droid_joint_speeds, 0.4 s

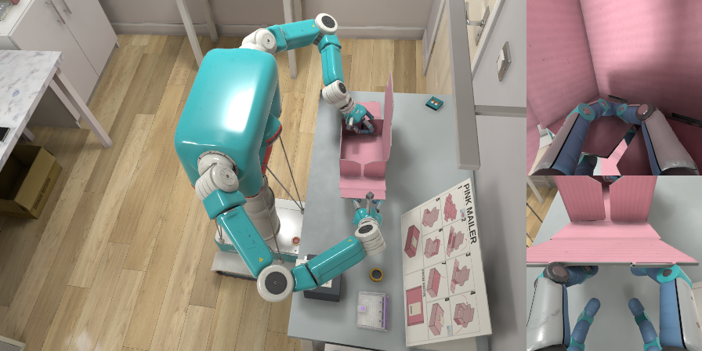R joints 50 58 -51 94 -62 62 -111, 463 -167 894, -7 77 -63, 75 -38 -55, 54, tips 0 -33 123, 34 0 123, 0 34 123, -34 0 123. L joints 46 58 -68 129 -160 70 -45, 449 202 825, 65 -14 -74, -55 -76 -34, 1, tips 0 6 121, 6 0 122, 0 -8 122, -7 0 122. Torso joints 414. Base. Camera 425 -821 2160, -21 49 -85, 97 21 -12

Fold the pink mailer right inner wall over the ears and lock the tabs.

[0.03, -0.10, -0.07, 0.01, -0.11, -0.08, 0.09, 0.42, 0.000, -0.032, 0.000, 0.020, 0.000, 0.001, 0.000, 0.020, 0.000, -0.020, 0.000, 0.000, 0.13, -0.22, -0.09, -0.06, 0.00, 0.46, -0.06, 1.00, 0.000, 0.000, 0.000, 0.000, 0.000, 0.000, 0.000, 0.000, 0.000, 0.000, 0.000, 0.000, 0.000, 0.000, 0.000, 0.000]
